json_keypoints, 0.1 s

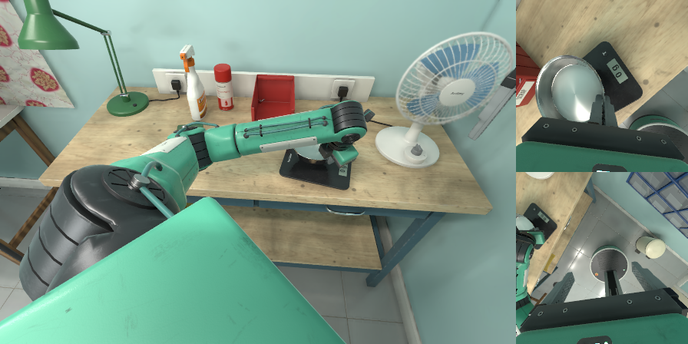R 502 20 418, 0 0 -100, 0 -100 0, 110. L 621 340 90, 30 24 -92, -20 -93 -31, 3. Camera 108 62 632, 43 51 -74, 76 -65 0
{"right": {"points": [501.9, 20.2, 538.0, 501.7, 85.0, 417.9, 501.6, -45.0, 418.1]}, "left": {"points": [584.6, 310.6, 200.4, 618.6, 329.1, 86.3, 623.1, 350.1, 93.2]}}

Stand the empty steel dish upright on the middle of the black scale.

{"right": {"points": [501.4, 20.3, 538.1, 501.3, 85.2, 418.0, 501.2, -44.8, 418.1]}, "left": {"points": [583.3, 307.4, 178.0, 617.7, 328.5, 64.6, 621.7, 347.0, 71.0]}}
